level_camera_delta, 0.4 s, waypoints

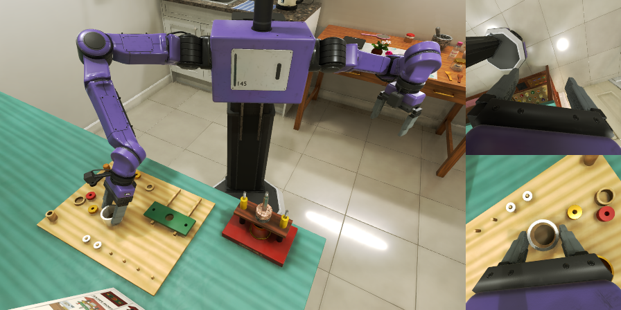R -366 711 476, -38 87 -33, -66 0 75, 63. L 510 502 685, 0 100 0, 50 0 -87, 94. Base. Camera 1553, 1 69 72, 100 -2 0

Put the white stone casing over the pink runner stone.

R510485500500500499484 L500500499501499500500 B499500500
